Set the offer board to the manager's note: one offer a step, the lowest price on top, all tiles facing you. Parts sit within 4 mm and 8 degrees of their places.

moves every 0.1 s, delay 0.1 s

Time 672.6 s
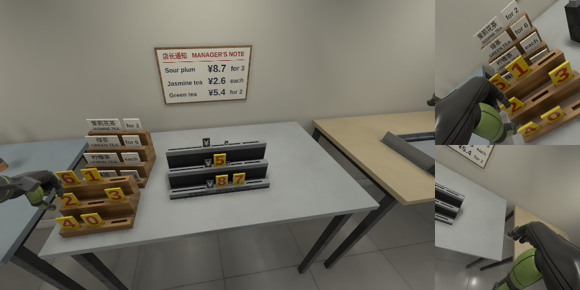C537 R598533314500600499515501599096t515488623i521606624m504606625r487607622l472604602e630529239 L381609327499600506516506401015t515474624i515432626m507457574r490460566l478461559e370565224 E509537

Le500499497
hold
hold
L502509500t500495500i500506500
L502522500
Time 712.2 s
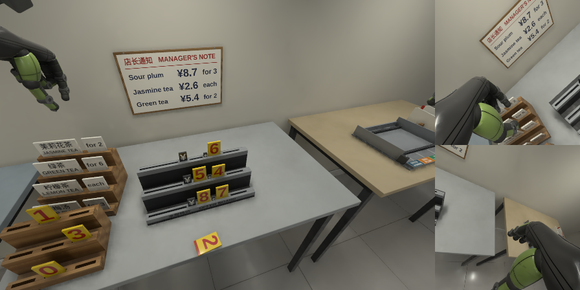C537 R598533314500600499514501599096t515488623i521606624m504606625r487607622l472604602e629529239 L417537339500600506512506401015t515474624i515432626m506457574r490460566l479461559e375534267 E509537

hold
L497512501
L493525503
L486537506500499500500
L480543507500498500500
L474546507
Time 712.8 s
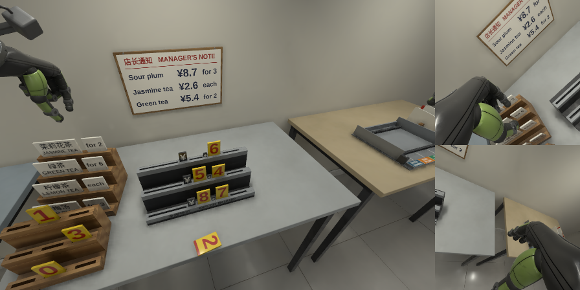C537 R598533314500600499514501599096t515488623i521606624m504606625r487607622l472604602e629529239 L412549341500600506513506401015t515474624i515432626m506457574r490460566l479461559e372543263 E509537

L471544507500499500500
L469541505500499500500
L467540504500498501500
L465539501
L464539499501499500500
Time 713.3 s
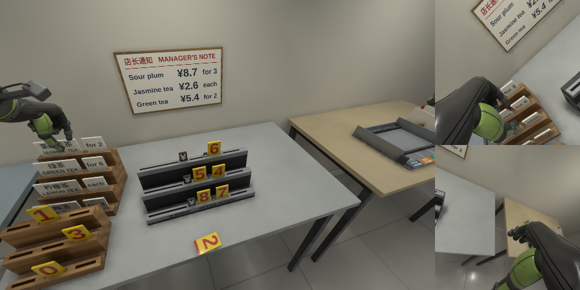C537 R598533314500600499514501599096t515488623i521606624m504606625r487607622l472604602e629529239 L396572344499600505516505401015t515474624i515432626m506457574r490460566l479461559e369557253 E509537

L464539497501499500500e499525478
L464538495
L466538493500499500500
L466540490
L469538489501499500500e503519481
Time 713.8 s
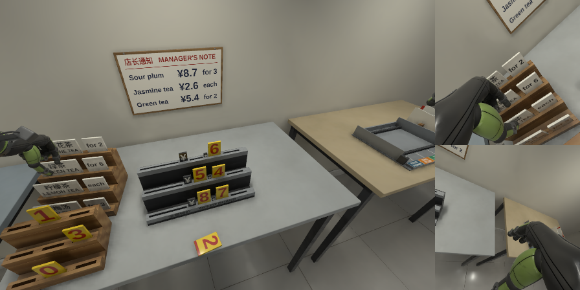C537 R598533314500600499514501599096t515488623i521606624m504606625r487607622l472604602e630529239 L377594342499600505517505402015t515474624i515432626m506457574r490460566l479461559e369568242 E509537

L472537489
L480529491
L487521493
L494510496
L499502498
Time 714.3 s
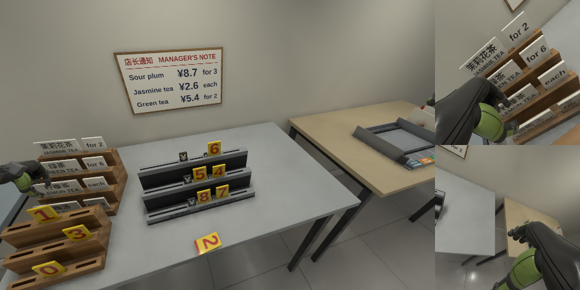C537 R598533314500600499514501599096t515488623i521606624m504606625r487607622l472604602e630529239 L365611338499600506518506402015t515474624i515432626m506457574r490460566l479461559e370573235 E509537

L501499499
hold
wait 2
L501498500
hold
hold
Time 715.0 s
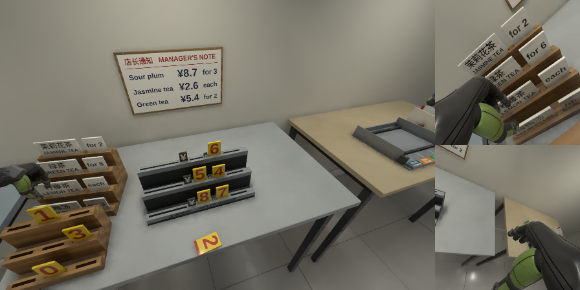C537 R598533314500600499514501599096t515488623i521606624m504606625r487607622l472604602e630529239 L365611338499600506518506402015t515474624i515432626m506457574r490460566l479461559e370573236 E509537

hold
L501510499t500495500i501507500
L501522499
L500530499t500495500i501507500e501504499
L500532499t500496500i501507500
L500527499t499496500i500507500e498492501
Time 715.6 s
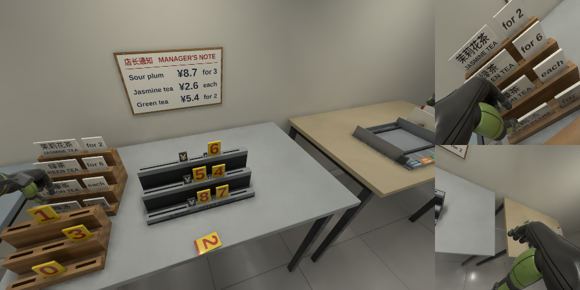C537 R598533314500600499514501599096t515488623i521606624m504606625r487607622l472604602e630529239 L365621338499600506518506402006t515469624i516439626m506456574r490460566l479461559e370574235 E509537

L501520499t499495500i500507500e497487502
L501510499t500495500i501507499e498490503
L501504499t501495500i501505499e499494502
L501501499t501497499i501504499
Lt501493497i501508497m500500498r500500498l500500499
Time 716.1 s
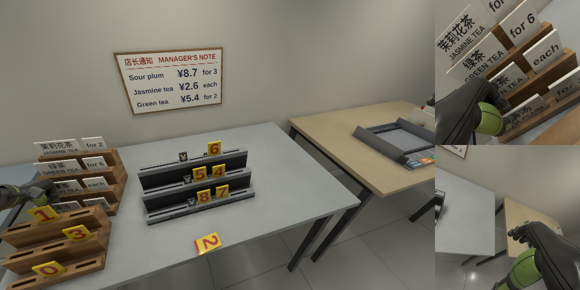C537 R598533314500600499514501599096t515488623i521606624m504606625r487607622l472604602e630529239 L365629338499600506518506402000t515464625i517446626m506456574r490460566l479461559e369570236 E509537

Li501510497m500500497r500500497l500500497
Lt500491497m500500497
L500495500t501491498m500500497r500500497l501500497
L500491499t501492498m500500497r500500497
L501486499m500500497l501499498
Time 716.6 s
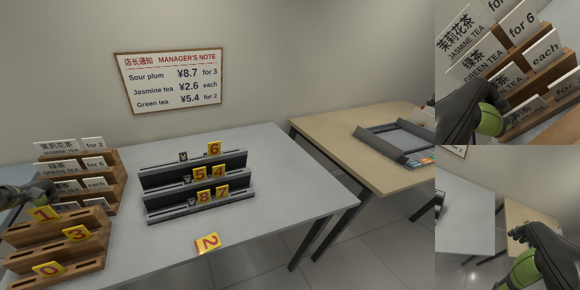C537 R598533314500600499514501599096t515488623i521606624m504606625r487607622l472604602e630529239 L365628338499600506518506402000t515465625i517448626m506456570r490460562l479461556e369570235 E509537

L501484499m500500497r500500497l500499498
L500485500
L500488499m500500497r499499498l500499498
L501493499499500500500
hold
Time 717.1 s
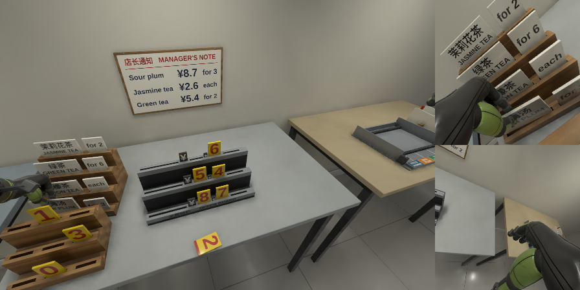C537 R598533314500600499514501599096t515488623i521606624m504606625r487607622l472604602e630529239 L365622338499600506518506402000t515465625i517448626m506456566r490459558l479459553e369569235 E509537

Li501507498m500499499r500499499
hold
L501496499
L500485499
L500472499
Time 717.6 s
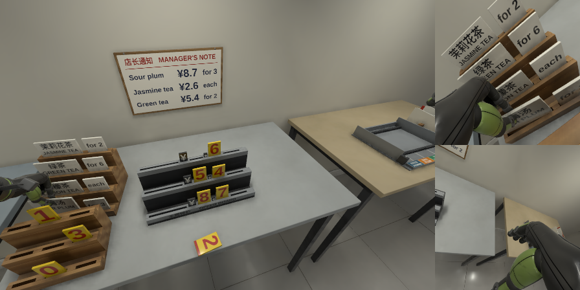C537 R598533314500600499514501599096t515488623i521606624m504606625r487607622l472604602e630529239 L365621338499600505518505402000t515465625i517448626m506455564r490458557l479459552e369569235 E509537

L500460500500499500500e500501501
L501454500500498500500e500501504
L510458500500498500500
L523467501500498500500
L537476501500498501500
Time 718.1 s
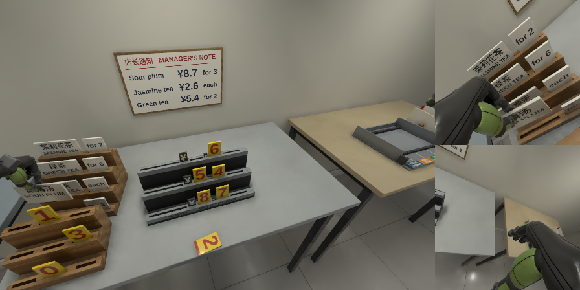C537 R598533314500600499514501599096t515488623i521606624m504606625r487607622l472604602e630529239 L367601338499600506521506402000t515465625i517448626m506455564r490458557l479459552e369568237 E509537

L548482501500497500500
L553489501500497500500
L555492501500497500500e499491520
L555496500
L554497500500498499500
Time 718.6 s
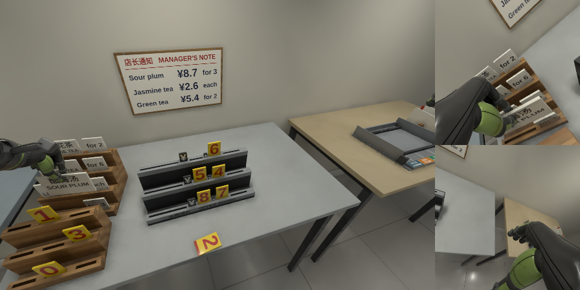C537 R598533314500600499515501599096t515488623i521606624m504606625r487607622l472604602e629529239 L393594339498600506525506403000t515465625i517448626m506455564r490458557l479459552e368562246 E509537

L554500500500497499500
L554503500500497499500
L554506500500497500500
L554508501500497500500
L553511501500497499500t502491497e521474550
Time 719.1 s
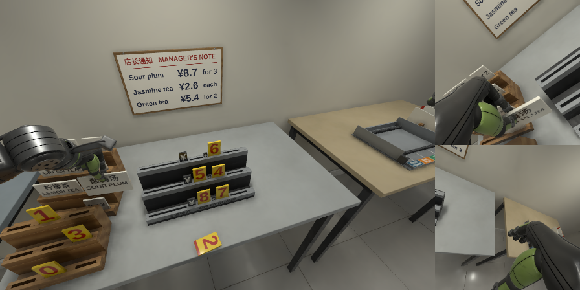C537 R598533314500600499514501599096t515488623i521606624m504606625r487607622l472604602e629529239 L422596340498600505530506405000t515465625i517448626m506455564r490458557l479459552e372550267 E509537

L551515500500497499500e527477551
L548520500500497499500e531482550
L545527500500497499500
L538532501500497499500
L529536500
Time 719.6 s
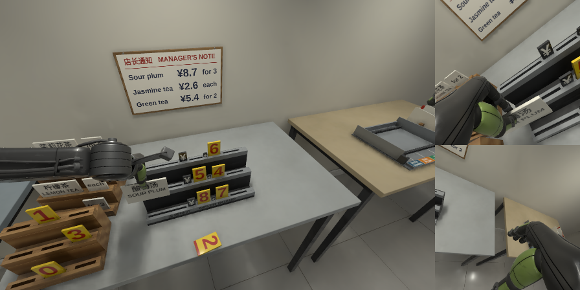C537 R598533314500600499514501599096t515488623i521606624m504606625r487607622l472604602e629529239 L448607341498600505535505407000t515465624i517449626m506455564r490458557l479459552e388543293 E509537

L516532499
L506524499
L501512499e505503505
hold
hold
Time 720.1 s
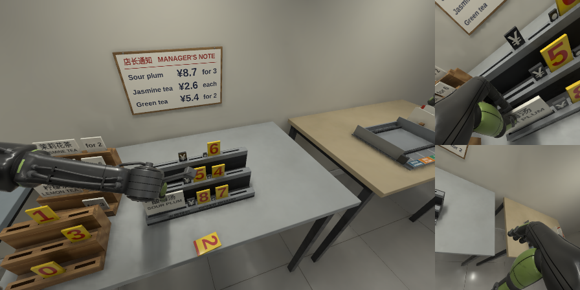C537 R598533314500600499514501599096t515488623i521606624m504606625r487607622l472604602e629529239 L455620341498600505536505407000t515465624i517448626m506455564r490458557l479459552e394546299 E509537

L499499499500499500500
hold
hold
hold
hold
